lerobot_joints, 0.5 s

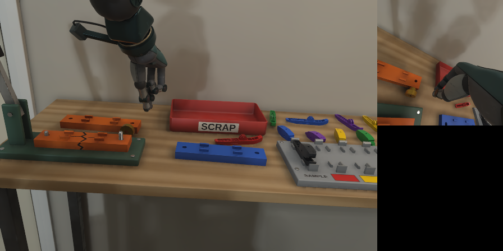R joints 38 34 89 20 0, 581 -393 859, 0 0 -100, 79 -62 0, 0, tips 15 41 125, 17 52 126, 6 44 74. Torso joints 486. Camera -21 -330 1080, 89 -22 -40, -22 -97 5
{"j1.pos": 38.4, "j2.pos": 34.1, "j3.pos": 89.0, "j4.pos": 20.0, "j5.pos": -0.2, "grip.pos": 0, "thumb_x.pos": 15.1, "thumb_y.pos": 41.0, "thumb_z.pos": 124.7, "index_x.pos": 17.0, "index_y.pos": 51.9, "index_z.pos": 125.7, "middle_x.pos": 6.4, "middle_y.pos": 43.6, "middle_z.pos": 73.9, "t1.pos": 486.2}

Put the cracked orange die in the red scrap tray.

{"j1.pos": 36.9, "j2.pos": 30.7, "j3.pos": 94.8, "j4.pos": 17.5, "j5.pos": -4.5, "grip.pos": 38, "thumb_x.pos": 14.8, "thumb_y.pos": 10.5, "thumb_z.pos": 124.0, "index_x.pos": 14.7, "index_y.pos": 83.0, "index_z.pos": 125.2, "middle_x.pos": 6.4, "middle_y.pos": 43.7, "middle_z.pos": 74.1, "t1.pos": 486.2}
